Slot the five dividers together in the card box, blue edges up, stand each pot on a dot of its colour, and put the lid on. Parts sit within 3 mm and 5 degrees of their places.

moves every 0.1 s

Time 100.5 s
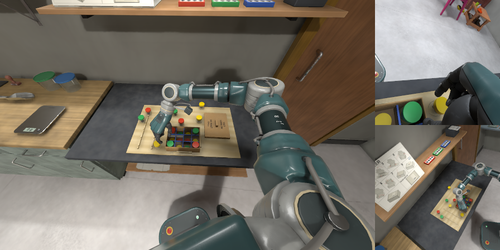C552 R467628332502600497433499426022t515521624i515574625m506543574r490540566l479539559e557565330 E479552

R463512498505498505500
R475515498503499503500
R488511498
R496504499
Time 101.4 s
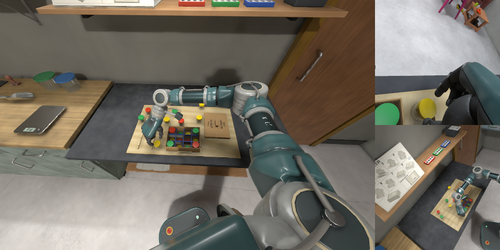C552 R458633332499600501434500425022t515521624i515574625m506543574r490540566l479539559e548569331 E479552

R499510497500499500500
R499513497t500498500i500501500e496504500
R499511497
R499506498
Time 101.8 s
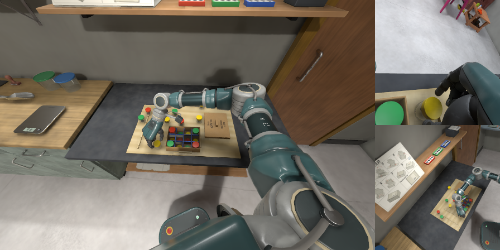C552 R458637332499600501435499424026t515519624i515575625m506543574r490540566l479539559e548570331 E479552

hold
R500500499
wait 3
R499500499t500506500i500495500
R499501499
Ri500495500
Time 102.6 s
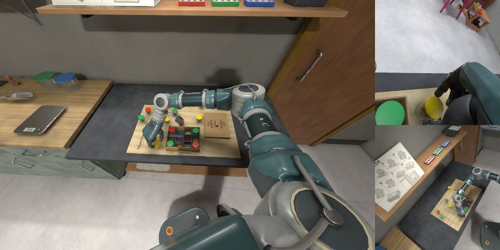C552 R458638332499600500435499424020t515523624i515572626m506543574r490540566l479539559e547571331 E479552

Rt500505500i500494500
Rt500499500i500497500
Rt500504499i500496499r500500499l500500499
Rm500500498r500500498l500500498
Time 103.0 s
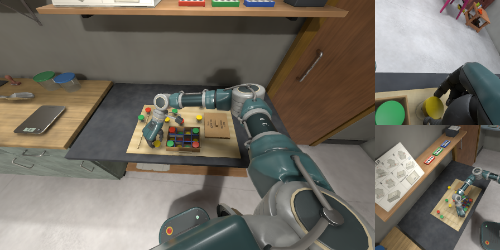C552 R458638332498600501435499424019t515523625i515570626m506543574r490540566l479539559e547571331 E479552

R500497499t500507499i500495499m500500497r500500497l500500497
R500485499m500500497r500500497
R501471499m500500497l500501498
R506459502i501494499r500501498
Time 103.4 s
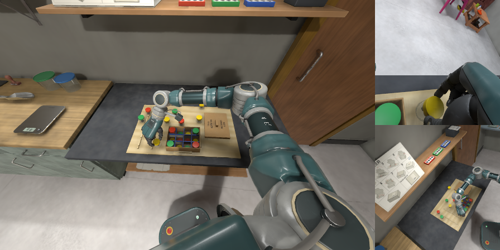C552 R458632332498600501435499424017t515524624i515570626m506543570r490540562l478539556e548568331 E479552

R514455507500499499500m500501498e513476501
R529470515500498499500
R540492521500497500500
R537511519
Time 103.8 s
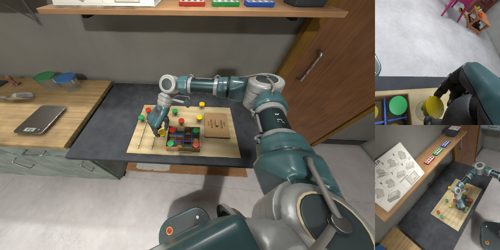C552 R467620336499600501436500423018t515524625i515570626m506544568r490541561l478540556e558562330 E479552

R525518512499499500500
R511514504500499499500
hold
hold
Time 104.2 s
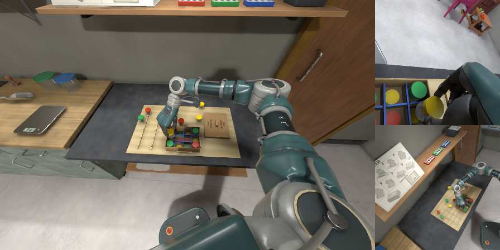C552 R476626341499600500438499422018t515524625i515570626m506544568r490541561l478540556e561565328 E479552

hold
R500502500
R499506501
R499513500e496503501
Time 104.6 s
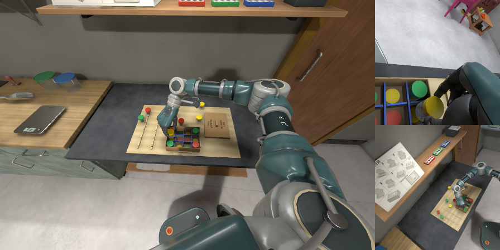C552 R476627341499600501438500422018t515524625i515570626m506544568r490541561l478540556e560565329 E479552

R499518499
R499520499
R500519499
R500514499
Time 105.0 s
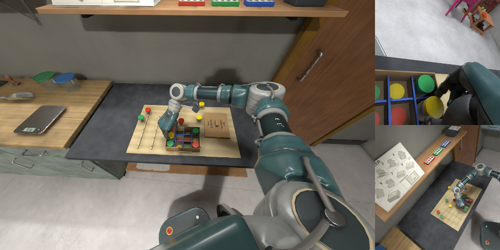C552 R476635342499600501438500422018t515524625i515570626m506544568r490541561l478540556e559568328 E479552

R500508499
R500504498
hold
hold
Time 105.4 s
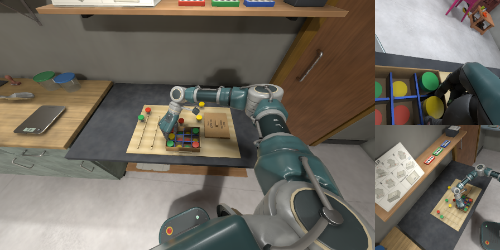C552 R476637342499600501438500422018t515524625i515570626m506544568r490541561l478540556e559569328 E479552

hold
R499500499500499500500t500503500i500497500
R499500499500498500500t500499500i500499500
Ri500501500
R500500499500499500500t500498500i500502500
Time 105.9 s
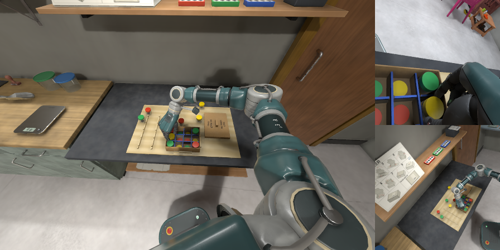C552 R476637342499600501439500421019t515523625i515570626m506544568r490541561l478540556e558569328 E479552

Rt500498500i500503500
Rt500497500i500504500
R500498499
R500495499t500497500
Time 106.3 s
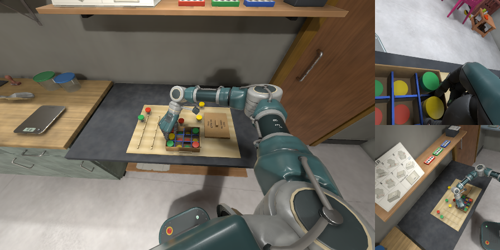C552 R476637342499600500440499420022t515521625i515573626m506544568r490541561l478540556e558570328 E479552

R500484500t500499500
R501474501500501500500m500500501r500500501
R505476507500505500500i500499500m500500502r500500502l500500501
R510485514500510500500t500501500m500499504r500499503l501499502e513489497
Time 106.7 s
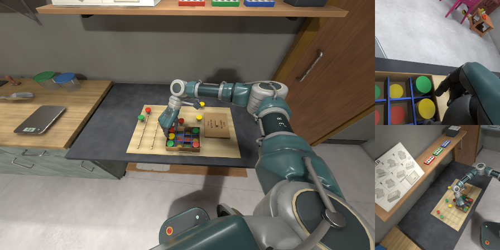C552 R477629343498600500438499422025t515519625i515574626m506544569r490541562l478540556e561566328 E479552

R516493522500515500500m500499504r500499503l501499503
R520498527500519500500m500500503r500500502
R522500529500520500500m500500502r500500502l500500502
R521500530500520500500
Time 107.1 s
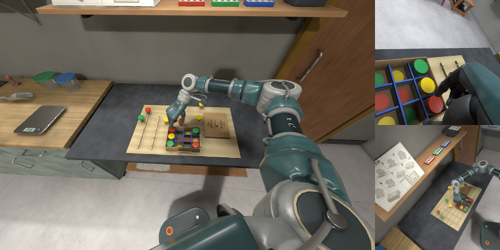C552 R485628354498600500420499440023t515520625i515574626m506543573r490540565l479539559e568565326 E479552

R521500530500520499500
R521500530500520499500
R521500529500520500500e511497495
R522500530501520500500
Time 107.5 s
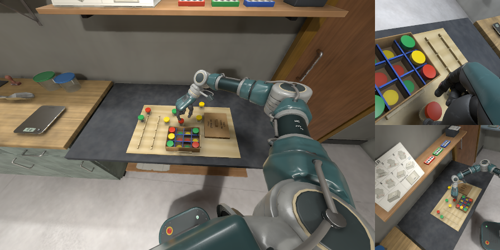C552 R494628367499600500406499465023t515520625i515574626m506543574r490540566l479539559e573564323 E479552

R522500530501520500500
R521499530500521500500
R521500530500520500500
R522500530501520499500
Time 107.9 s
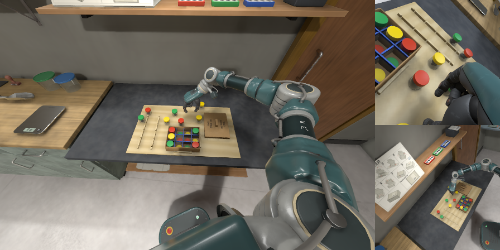C552 R503628381498600500400498494023t515520625i515574626m506543574r490540566l479539559e576564322 E479552

R522500530501520499500e502497499
R521499530500520500500
R520499528500520500500
R518500526501519500500
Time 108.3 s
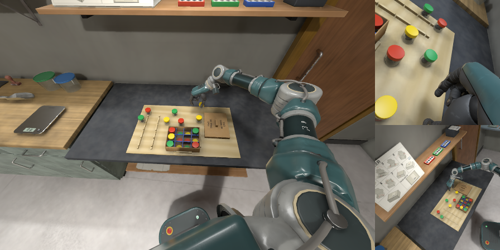C552 R511628392498600500402498520023t515520625i515574626m506543574r490540566l479539559e577563321 E479552

R516501522501518500500
R513504518500515500500
R511511515500509499500
R510516514
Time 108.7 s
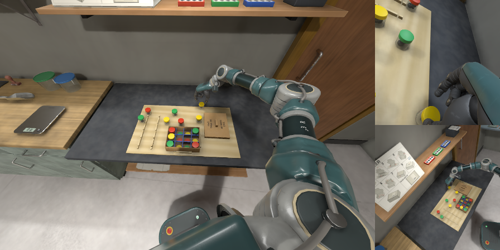C552 R519630402498600500410498543023t515520625i515574626m506543574r490540566l479539559e575564322 E479552

R506512508
R502504502501500500500
hold
hold
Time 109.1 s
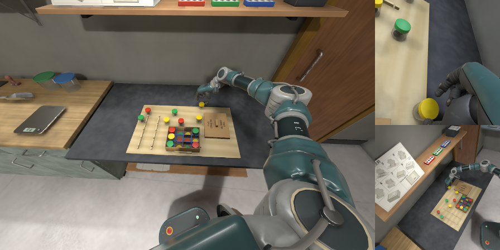C552 R521634405498600500410498543023t515520625i515574626m506543574r490540566l479539559e573566323 E479552

hold
R499499499
R499501499t500498500i500502500
R499505500
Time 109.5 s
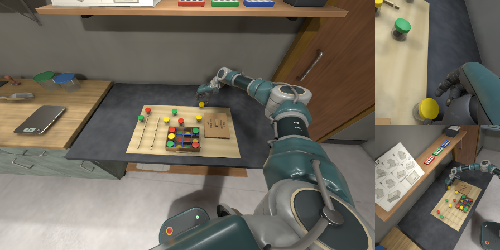C552 R521634405499600501410498543024t515520625i515575626m506543574r490540566l479539559e573567323 E479552

R499508500501501500500
R498508500
R499506499
hold
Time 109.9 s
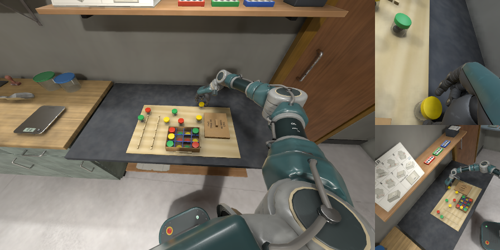C552 R520638406498600501410498544026t515519625i515576626m506543574r490540566l479539559e572568323 E479552

hold
R499499498
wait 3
R500498498
R500498497
hold
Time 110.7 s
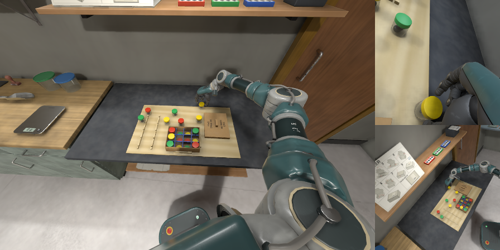C552 R520637406498600501410498544026t515519625i515576626m506543574r490540566l479539559e572568323 E479552

hold
R499499499
Rt500504500i500496500
R499500498500499499500t500506500i500494500
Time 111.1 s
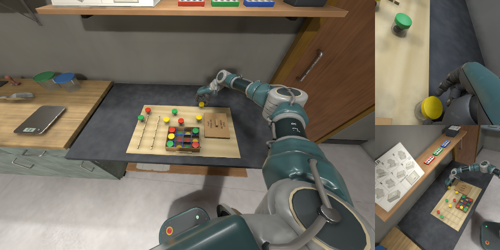C552 R520637405499600501410498544023t515520625i515574626m506543574r490540566l479539559e572568323 E479552

Rt500506500i500494500
R499500498t500505500i500494500
Rt500501500i500498500
Rt501505499i501494499m500500499r500500499l500500499
Rm500500497r500500497l500500498
Rt501507499i501493499l501500497
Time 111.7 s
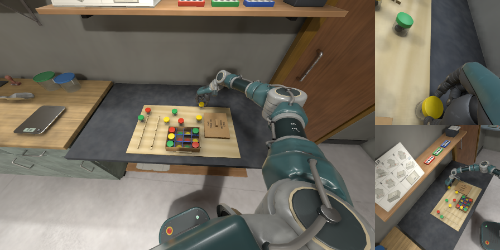C552 R520638405499600501410499543018t515524625i515570626m507543573r490540565l478539559e572569323 E479552

R500497498t500506499m500500497r500500497e499497500
R499487492500502500500i500494499m500500497r500501498l501501498e509489497
R497475485501505500500r500501498
R495467472501509500500
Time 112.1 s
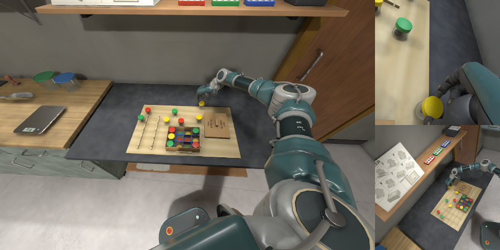C552 R520633403499600501411499546017t515524625i515569626m507543569r490541562l479540556e577564321 E479552

R492468459500512500500
R490478449500515500500
R488489444500517500500
R487495442500517500500
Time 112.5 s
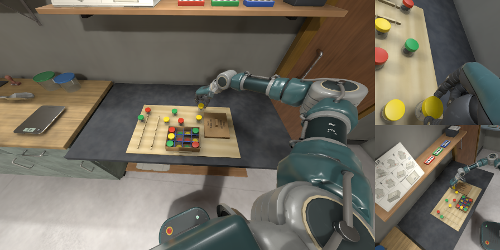C552 R516624384500600502422498563017t515524625i515569626m507543569r490541561l479540556e591555312 E479552

R487497442499517500500e521494481
R487498442499517501500e516496483
R487499442500517501500
R487500445501516501500
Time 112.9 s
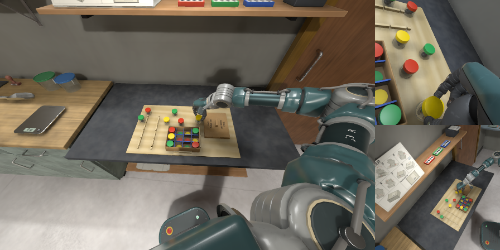C552 R511623360499600502439498579017t515524625i515569626m507543569r490541561l479540556e598554304 E479552

R488503450500514500500
R490504458500511500500
R492505467500509500500
R495503480
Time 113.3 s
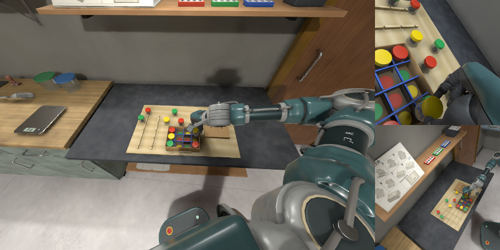C552 R508625344499600502452498588017t515524625i515569626m507543569r490541561l479540556e599556304 E479552

R498501492499502500500
hold
hold
hold
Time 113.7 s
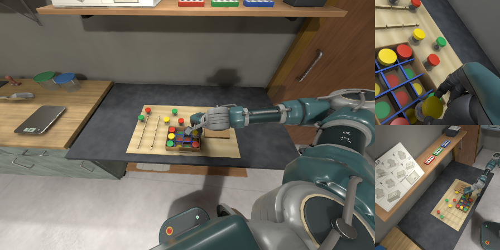C552 R507626341499600501455499589017t515524625i515569626m507543569r490541561l479540556e598557305 E479552

hold
R499500499
R499501499
hold
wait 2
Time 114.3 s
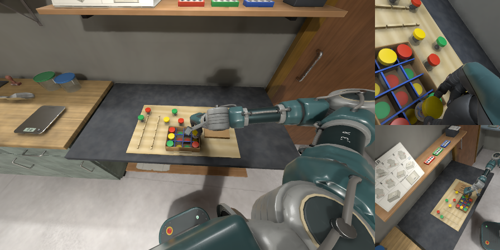C552 R507626341499600501455499589017t515524625i515569626m507543569r490541561l479540556e598557305 E479552

R500502498500498500500
R500506497499497500500
R501513497499497500500
R500518498500497500500
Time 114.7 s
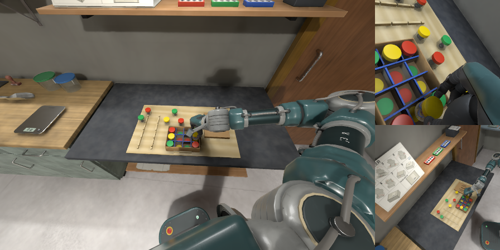C552 R507629340499600500452500588017t515524625i515569626m507543569r490541561l479540556e598557304 E479552

R499520499
R498519499
R498514499
R499509499
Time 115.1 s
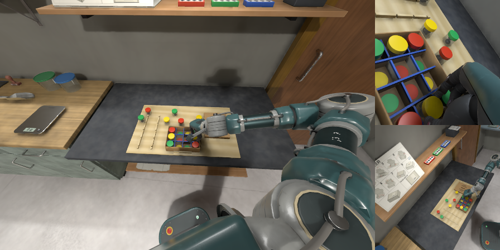C552 R507637340499600500451499587017t515524625i515569626m507543569r490541561l479540556e597560306 E479552

hold
hold
hold
R499500499500499500500t500503499i501497499
R499500499500498500500t500499500i500499500
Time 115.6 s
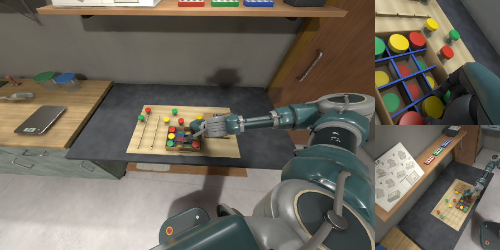C552 R507638340499600500450499587018t515524625i515569626m507543569r490541561l479540556e597561306 E479552

Ri500501500
Rt500498500i500502500
Rt500498500i500503500
Rt500496500i500503500
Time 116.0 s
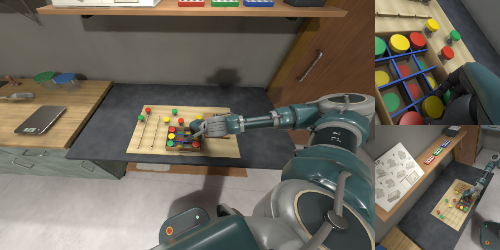C552 R507638341499600500449499586020t515523625i515572626m507543569r490541561l479540556e597560306 E479552

R500499498t500495500i500504500
R500496498t499494500
R500485499i500501500e504491497
R501475503t498496500
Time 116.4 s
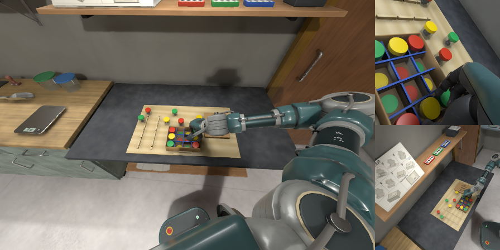C552 R507635340499600500449499586026t516519625i515575626m507543569r490541561l479540556e598559305 E479552

R503476518500497500500t498498500
R506484535500493499500t500502500m500500503r500500502l500500502
R508492547500491500500t500503500i500499500m500500504r500499503l500499502
R509498550500491500500t501503500m500500504l500499503
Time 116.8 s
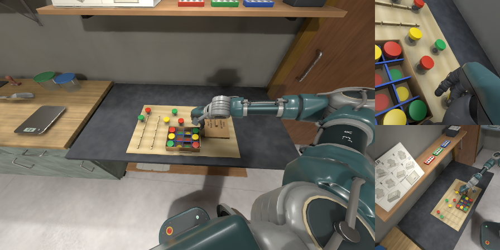C552 R510628356499600500441499581025t515519625i515574626m507543572r490540563l479540557e598556305 E479552

R509502550500491500500m500500503r500500502
R508505547500491500500r500500502l500500502
R506511535500493500500t500501500i500499500e487498514
R504516522
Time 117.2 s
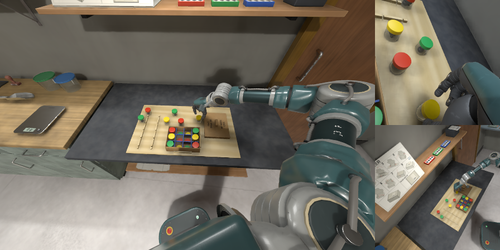C552 R513631373499600500433500574024t515520625i515574626m507543574r490540566l479539559e593554309 E479552

R502511510
hold
R499499498501500500500
hold
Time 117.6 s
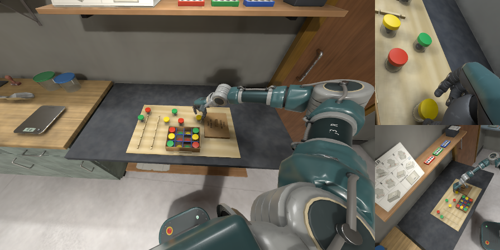C552 R514633375499600500433499574023t515520625i515573626m507543574r490540566l479539560e592555311 E479552

hold
R499504499t500498500i500502500
R499509499
R499511499501500500500
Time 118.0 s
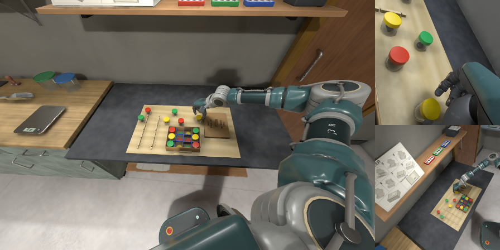C552 R514636376499600501433499574025t515519625i515575626m507543574r490540566l479539560e591555311 E479552

R499509498
R499505498
hold
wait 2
Rt500506500i500493500
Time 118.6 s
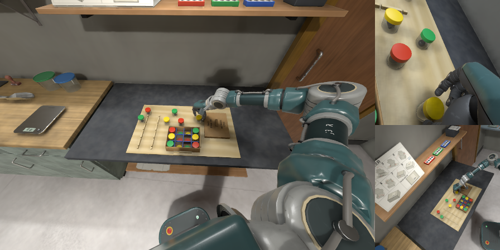C552 R513638376499600501433498574026t515518625i515575626m507543574r490540566l479539560e591556312 E479552

R500500499
Ri500493500
Rt500505500i500493500
Rt500503499i500494498
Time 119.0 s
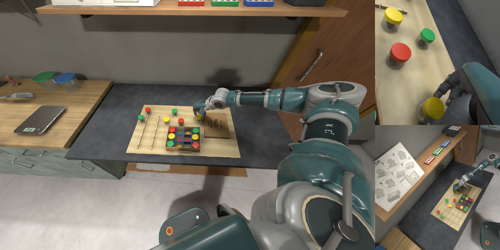C552 R514638376499600501433498574018t515523625i515569626m507543574r490540566l479539560e591556312 E479552

Rt500504499m500500498r500500498l500500498
Ri501495498m500500497r500500497
R499497497m500500497l501500497
R497486494500499500500m500500497r500500497
